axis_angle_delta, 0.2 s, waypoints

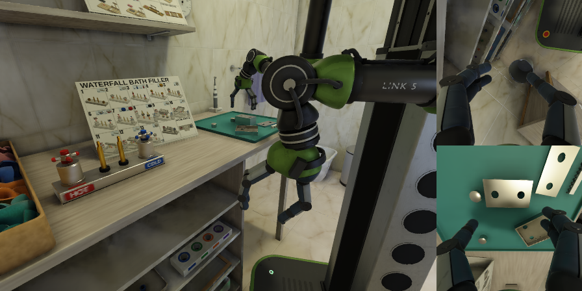R 334 -527 107, -1 2 -100, -92 39 2, 108, tips 0 -63 145, 12 62 147, -12 62 147. L 209 220 52, 38 0 -93, -93 0 -38, 60, tips 0 39 145, 12 -38 146, -12 -38 146. Base. Camera 219 562 314, 21 -91 -36, -98 -22 -2

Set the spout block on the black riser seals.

right position: -1.4 -2.9 -2.0; rotation: -0.09 0.05 -0.99 6.5; gripper: 10.8; thumb: 0.0 -0.1 0.0; index: 0.0 0.0 0.0; middle: 0.0 0.0 0.0
left position: 0.0 0.0 0.0; rotation: 0.99 0.06 0.11 0.1; gripper: 6.0; thumb: 0.0 0.0 0.0; index: 0.0 -0.1 0.0; middle: 0.0 -0.1 0.0
base: 0.0 0.0 0.0
